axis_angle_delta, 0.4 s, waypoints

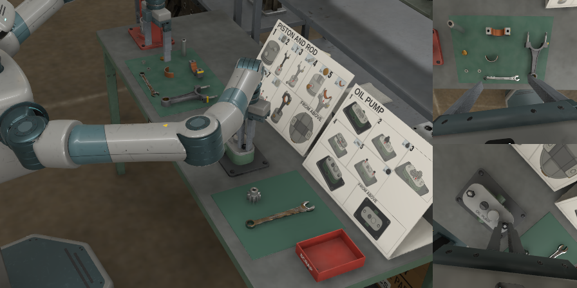R 666 -336 875, 0 0 -100, 46 -89 0, 16. L 660 196 953, 0 0 -100, 0 -100 0, 128. Base. Camera -193 -1442 1958, 45 65 -61, 84 -55 2

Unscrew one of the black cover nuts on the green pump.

right position: -0.1 0.0 0.0; rotation: 0.06 0.11 -0.99 0.5; gripper: 3.1
left position: 0.0 0.0 0.0; rotation: 0.63 0.78 -0.01 0.1
base: 0.0 0.0 0.0
